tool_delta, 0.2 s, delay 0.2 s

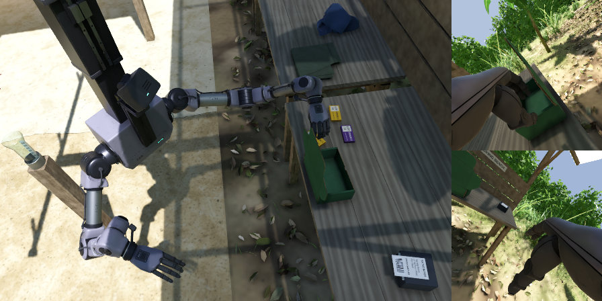R -328 1133 333, 40 91 -13, 86 -42 -28, 96, tips 15 -12 123, 26 105 124, 5 106 125, -16 106 122, -40 102 103. L 280 1184 918, 3 94 -34, -8 34 94, 39, tips 15 -20 124, 23 -74 125, 5 -74 125, -13 -74 122, -34 -75 110. Base. Camera 1346, -9 81 58, 99 11 0

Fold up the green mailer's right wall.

R500485531t500500500i500500500r500500500 L500512532500500500501t500501500i500500500m500500500r500500500l500500500 B500500500
